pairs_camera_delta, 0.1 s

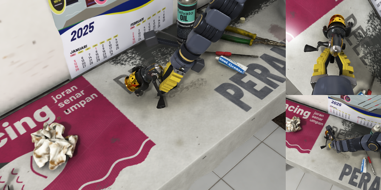R 54 -32 745, -45 59 67, 6 -73 68, 3. Camera 564, -6 -69 -72

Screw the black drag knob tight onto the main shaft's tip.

position x=+8 y=+5 z=+3 rotation rx=+1.6 ry=-7.0 rz=+3.1 grip=-3
